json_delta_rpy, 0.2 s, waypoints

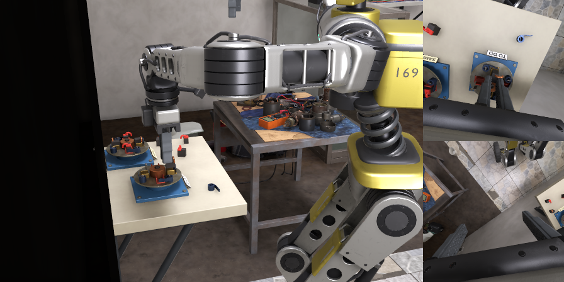R 345 -313 306, 0 0 -100, 0 100 0, 110. L 427 211 75, 0 0 -100, -42 91 0, 11. Base. Camera 168 1118 511, 16 -90 -40, -99 -17 -1

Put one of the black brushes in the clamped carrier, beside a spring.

{"right": {"position": {"x": 0.0, "y": -0.1, "z": 0.0}}, "left": {"position": {"x": 1.0, "y": 0.0, "z": -8.0}, "grip": 0.00}}
